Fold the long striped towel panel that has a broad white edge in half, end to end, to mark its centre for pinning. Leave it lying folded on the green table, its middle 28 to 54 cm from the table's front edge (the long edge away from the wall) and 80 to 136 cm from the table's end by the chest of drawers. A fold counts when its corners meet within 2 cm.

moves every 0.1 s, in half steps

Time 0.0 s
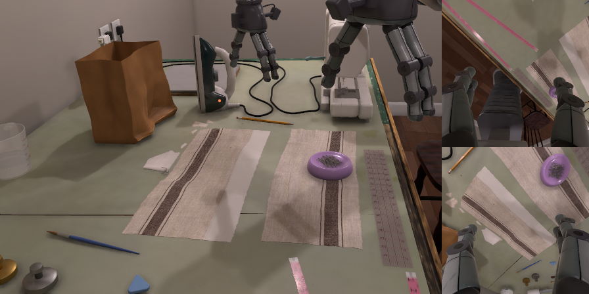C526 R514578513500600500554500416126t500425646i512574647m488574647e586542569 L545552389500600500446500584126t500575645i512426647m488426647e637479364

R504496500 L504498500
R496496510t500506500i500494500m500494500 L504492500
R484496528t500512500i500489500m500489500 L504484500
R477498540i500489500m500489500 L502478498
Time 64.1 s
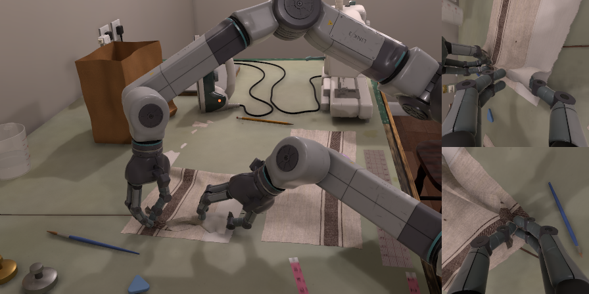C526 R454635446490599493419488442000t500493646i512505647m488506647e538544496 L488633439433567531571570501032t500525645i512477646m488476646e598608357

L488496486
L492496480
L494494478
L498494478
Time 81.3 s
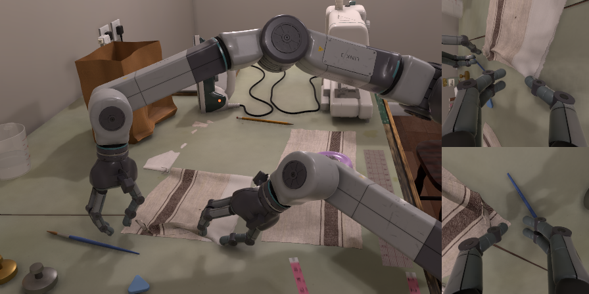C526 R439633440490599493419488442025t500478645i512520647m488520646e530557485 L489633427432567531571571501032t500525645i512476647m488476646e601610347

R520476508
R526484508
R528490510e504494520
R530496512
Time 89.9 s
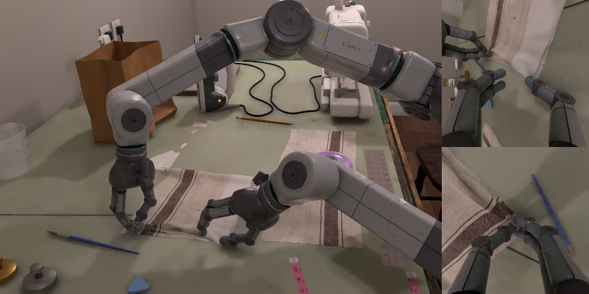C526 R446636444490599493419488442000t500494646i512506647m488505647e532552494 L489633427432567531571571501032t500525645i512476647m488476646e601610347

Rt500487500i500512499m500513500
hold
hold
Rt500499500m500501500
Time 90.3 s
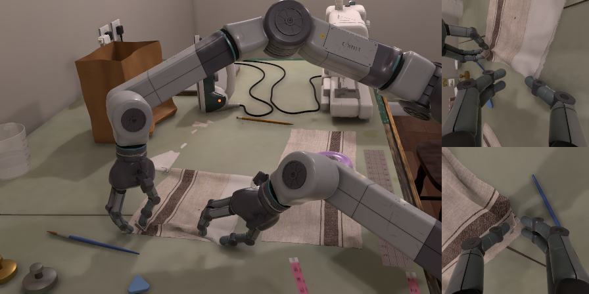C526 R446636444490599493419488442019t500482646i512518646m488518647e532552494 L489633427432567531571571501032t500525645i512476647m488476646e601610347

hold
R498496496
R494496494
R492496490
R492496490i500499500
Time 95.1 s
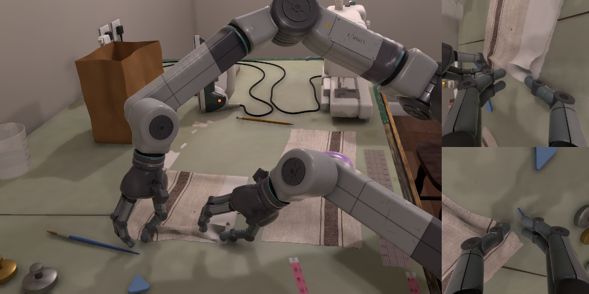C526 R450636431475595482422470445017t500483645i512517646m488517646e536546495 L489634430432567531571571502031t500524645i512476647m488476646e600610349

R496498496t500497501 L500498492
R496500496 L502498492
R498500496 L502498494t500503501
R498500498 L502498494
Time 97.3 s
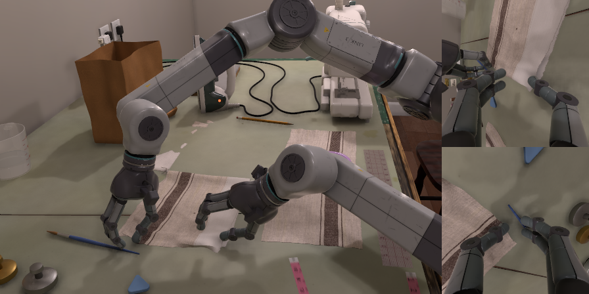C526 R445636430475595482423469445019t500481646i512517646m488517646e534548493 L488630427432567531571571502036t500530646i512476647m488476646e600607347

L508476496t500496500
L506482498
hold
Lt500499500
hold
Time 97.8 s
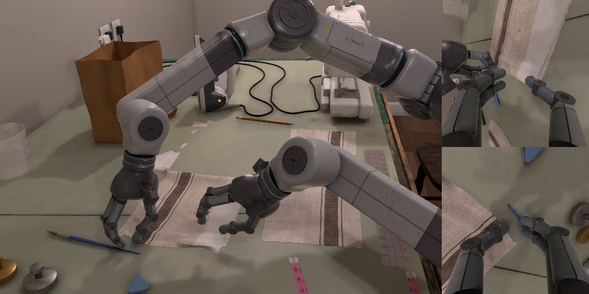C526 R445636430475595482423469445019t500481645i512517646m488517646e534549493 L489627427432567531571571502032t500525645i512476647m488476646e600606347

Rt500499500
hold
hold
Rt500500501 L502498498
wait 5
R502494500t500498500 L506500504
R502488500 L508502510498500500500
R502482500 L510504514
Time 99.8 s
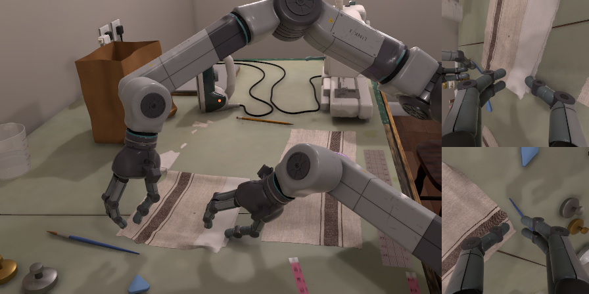C526 R447625434474595482423469445018t500482646i512517646m488517646e538543497 L492633432433567531571571501032t500525645i512476647m488476646e601610349

hold
hold
hold
R510492514502484498500t500494500i500506500m500505500
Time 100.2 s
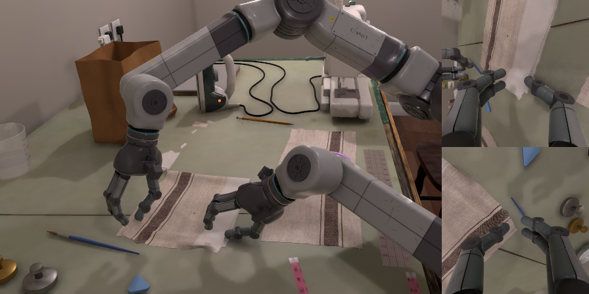C526 R448625434475595482423469445018t500482646i512517646m488517646e538543497 L492634432433567531571571501030t500524645i512476647m488476646e601610349

R518488528504470496500t500489500i500511500m500511500 Lt500502500
R520486534504464496500t500484500i500516500m500516500 Lt500502501
R520488532504464496500t500482499i500519500m500519500 Lt500503501
R522490532504462496500t500481500i500520500m500519500
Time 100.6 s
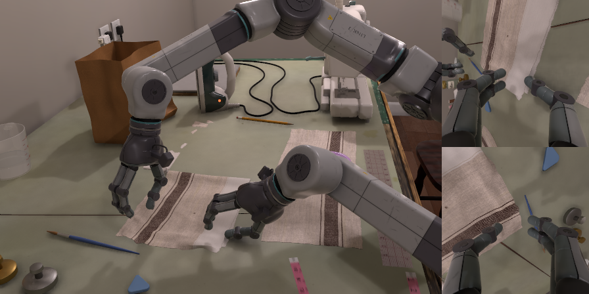C526 R451623440482596480437473427047t500467646i512531646m488531647e539544505 L492634432432567531571571501031t500524645i512476647m488476646e601610349

R522490532504462496500t500481500i500520500m500519500
R522492532504464498500t500483500i500517500m500517500 Lt500503501
R520492534504464498500
R520492532506464498500
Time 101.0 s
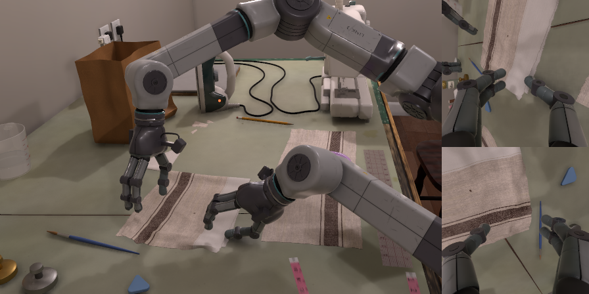C526 R456622447490597478459476412088t500447646i512552647m488552647e540546511 L492634432433567531571571501031t500524645i512476647m488476646e601610349

R520494532506464498500 Lt500504501
R522494532506464498500e496518514
R522494532506464498500
R522494532506464498500
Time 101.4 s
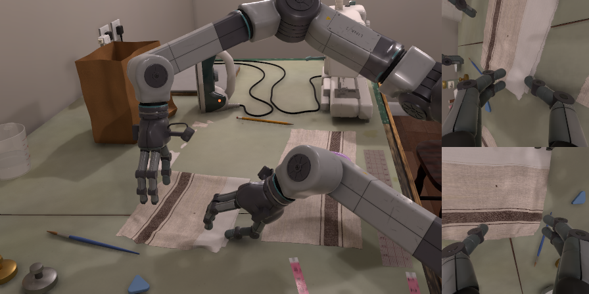C526 R460622454496598480484480403092t500445646i512554647m488554647e541549516 L492634432433567531571571501031t500524645i512476647m488476646e601610349

R522494532506462500500
R522496532506464500500
R522496532506464500500 Lt500504501
R522498532506464500500 Lt500505501
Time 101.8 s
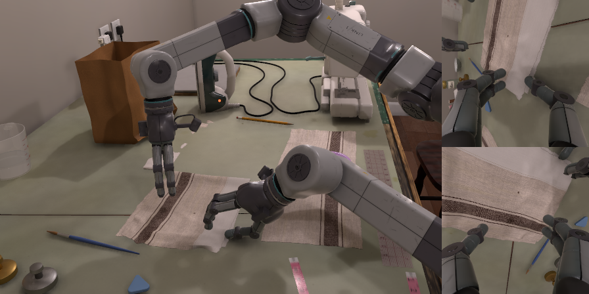C526 R464621461501599484511484402092t500445646i512554647m488554647e543550521 L492634432432567531571571501031t500524645i512476647m488476646e601610349

R522496532506464500500
R522498532506464500500
R522500530506464502500
R522502532506462502500
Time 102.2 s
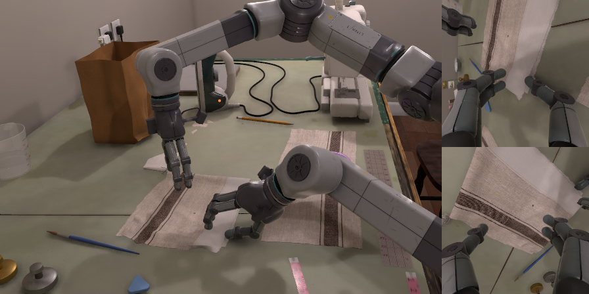C526 R468622468504599489537488408092t500445646i512554647m488554647e545551525 L492633432432567531571571501031t500525645i512476647m488476646e601610349

R522502532504464502500
R522504532504464502500
R522504532506464502500
R522504532506464504500e506518522
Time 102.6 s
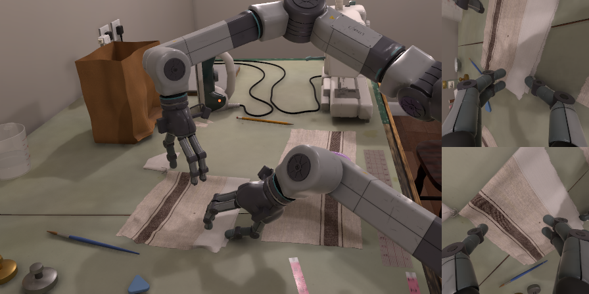C526 R473624475505600494561492421092t500445646i512554647m488554647e548553531 L492633432432567531571571501031t500525645i512476647m488476646e601610349

R522506532504464504500
R522508532504464504500
R522508534504464504500
R522508532504464504500
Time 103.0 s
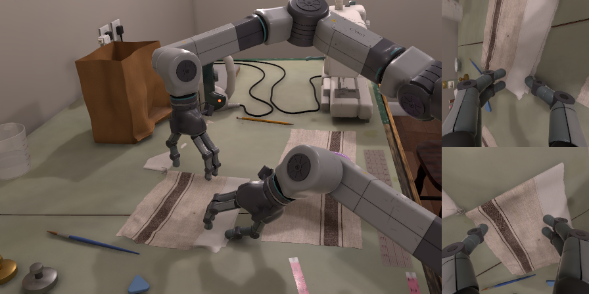C526 R477626481503600497579496439092t500445646i512554647m488554647e552558538 L492633432432567531571571501031t500525645i512476647m488476646e601610349

R524510534504464504500 Lt500505500
R522508530502466504500
R520506526502470504500 Lt500505501
R514502516502482502500 Lt500505501
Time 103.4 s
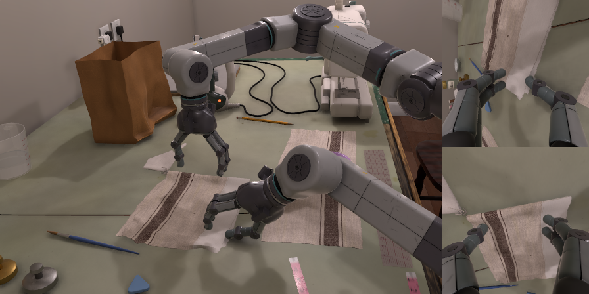C526 R480628488500600499592499461092t500445646i512554647m488554647e556564545 L492633432432567531571571501032t500525645i512476647m488476646e601610349

R508500506
hold
hold
Lt500505502
hold
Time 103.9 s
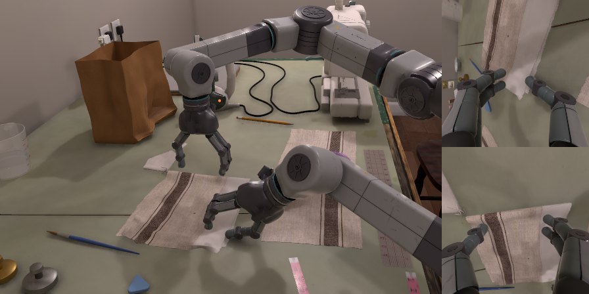C526 R481629488500600500593500464092t500445646i512554647m488554647e556565545 L492633432432567531571571501032t500525645i512476647m488476646e601610349

R506496502
hold
hold
Lt500504501
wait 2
R504506502
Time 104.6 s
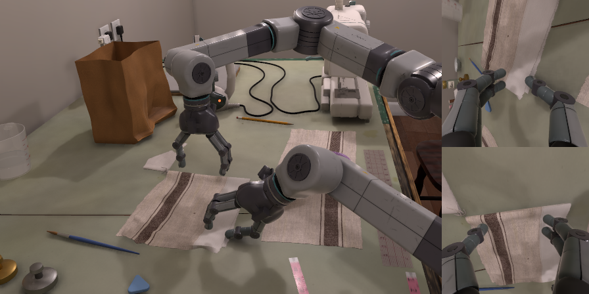C526 R481629488500600500593500464092t500445646i512554647m488554647e556565546 L492633432433567531571571501032t500525646i512476647m488476646e601610349

R504514500
R506520500
R506518500
R504516502500502502500
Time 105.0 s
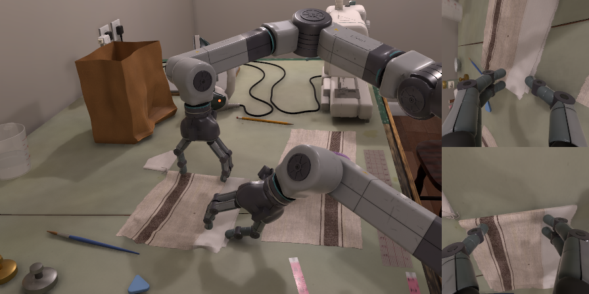C526 R481634488500600500593500463092t500445646i512554647m488554647e556567546 L492633432433567531571571501032t500525646i512476647m488476646e601610349

R504514504
R506508506
R506502508
R506498508
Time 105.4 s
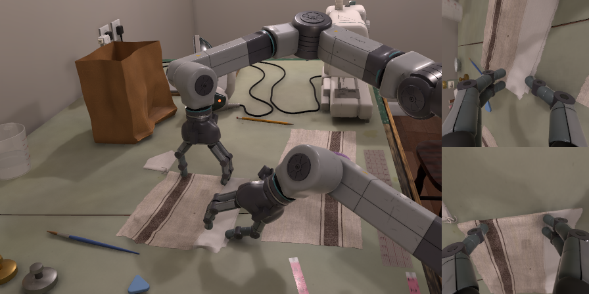C526 R482636489500600500593500463092t500445646i512554647m488554647e556568547 L492633432433567531571571501032t500525646i512476647m488476646e601610349

R506496510
R508496510
R508496510
hold
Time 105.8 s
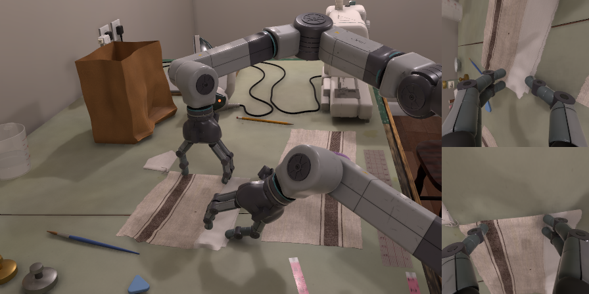C526 R482636491500600500593500463092t500445646i512554647m488554647e558570548 L492633432433567531571571501032t500525646i512476647m488476646e601610349

hold
hold
L506494498
R504496502 L510488498502500500500
L514480496
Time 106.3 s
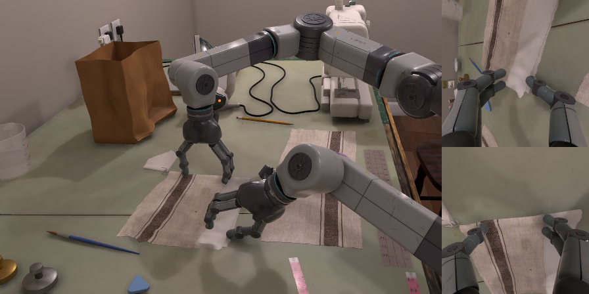C526 R482636491500600500593500463092t500445646i512554647m488554647e558570548 L492633431433567531571570501034t500527646i512476647m488476646e601610348

R506496504 L518476494t500501500e502490488
R506496506 L522476494t500497499
R506496506 L522478494
R506496506500502500500 L522480494t500497499
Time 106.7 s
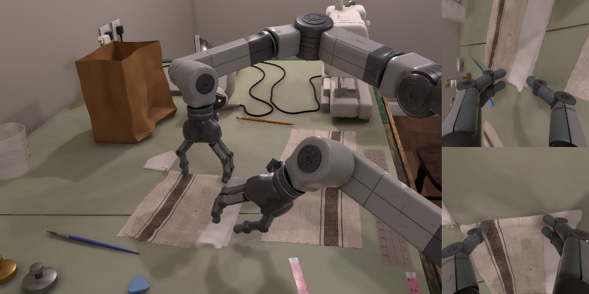C526 R482636492500600500593500463092t500445646i512554647m488554647e558570548 L496629430433567531571571502034t500527646i512476647m488476646e602609344

Re498506500 L522480492
R506496504 L520484492
L518488496
R506498504
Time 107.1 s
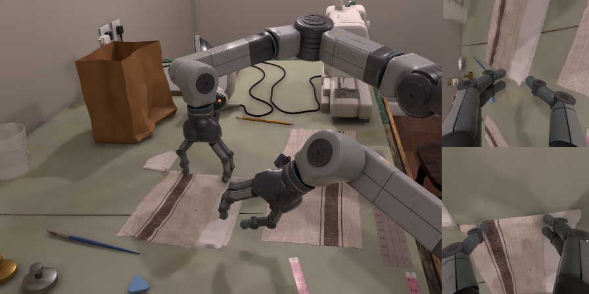C526 R482636492500600500593500462092t500445646i512554647m488554647e558570549 L500626429433567531571571502032t500525645i512476647m488476646e603609341

L506496498
hold
L502496500
L500496500
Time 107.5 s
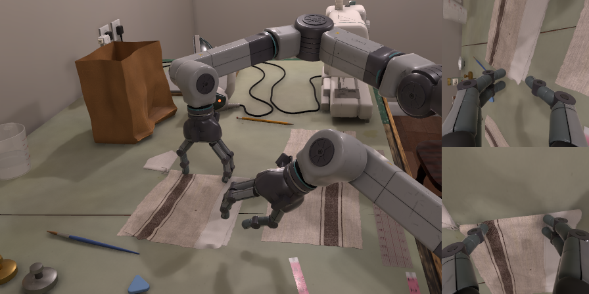C526 R482636492500600500593500462092t500445646i512554647m488554647e558571549 L500626429433567531571571502032t500525645i512476647m488476646e603609341

L486498494
L470500488
L460504487
L458504489
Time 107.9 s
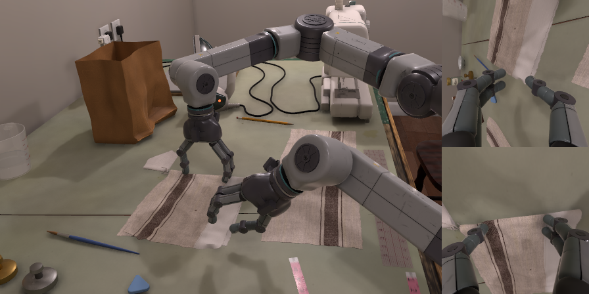C526 R482636492500600500593500462092t500445646i512554647m488554647e558571549 L493627427433567531571570502032t500525645i512476647m488476646e602608344

L458506491e486488528
L458508493e486488530
L464512495
L470514496
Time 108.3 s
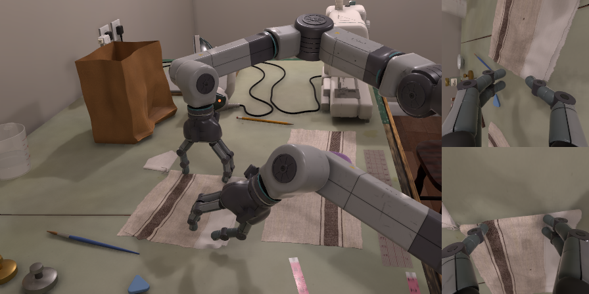C526 R482636492500600500593500462092t500445646i512554647m488554647e558570549 L484630425433567531571570502032t500525645i512476647m488476646e600606349

L482510498
L496508502
L504506504
L506506506
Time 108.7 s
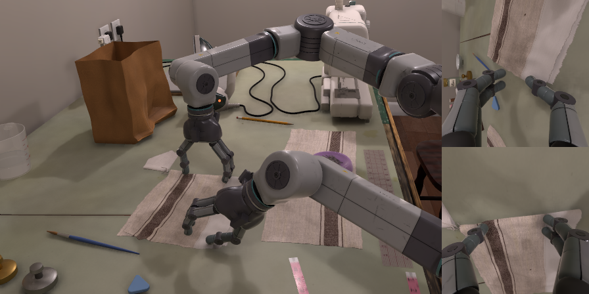C526 R482636492500600500593500462092t500445646i512554647m488554647e558570549 L482632426433567531571570502032t500525645i512476647m488476646e599607351

L504504504
L502502502
L502500496
L502502496
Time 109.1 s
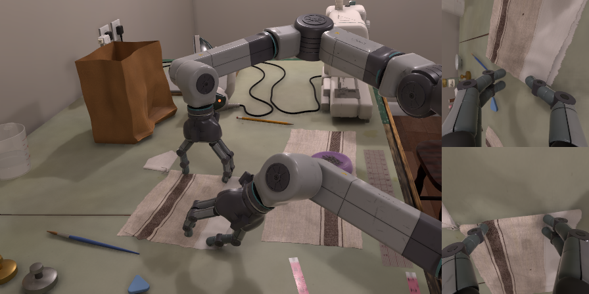C526 R482636492500600500593500462092t500445646i512554647m488554647e558570549 L482633426433567531571570502032t500525645i512476647m488476646e599607351

L502500496
hold
hold
L506484498498498500500
L510470496
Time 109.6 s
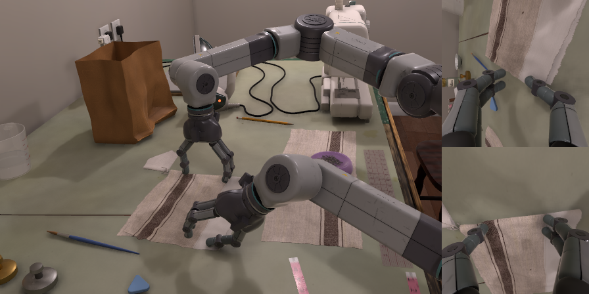C526 R482636492500600500593500462092t500445646i512554647m488554647e558570549 L482633426433567531571570502032t500525645i512476647m488476646e599607351

L522464498
L534468500
L544474503e508498476
L548480503e510500472
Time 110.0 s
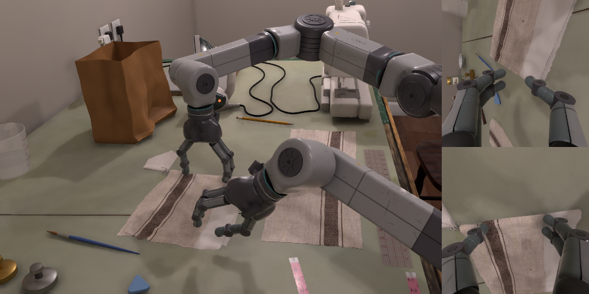C526 R482636492500600500593500462092t500445646i512554647m488554647e558570549 L488627426432567530571571502032t500525645i512476647m488476646e600606347

L550488505e510506476
L548490505e512508480
L546492507e510508484
L542494507e508508488
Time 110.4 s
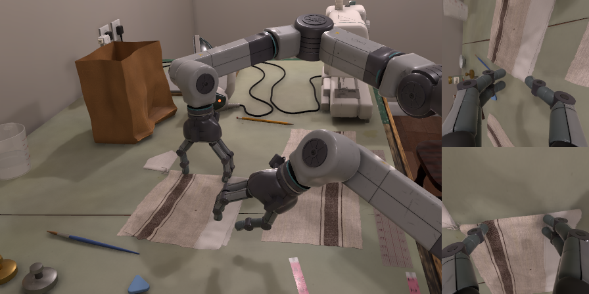C526 R482636492500600500593500462092t500445646i512554647m488554647e558570549 L498625427432567530571571502032t500525645i512476647m488476646e603607341

L526498504500500500500e504506494
L510498502
hold
hold
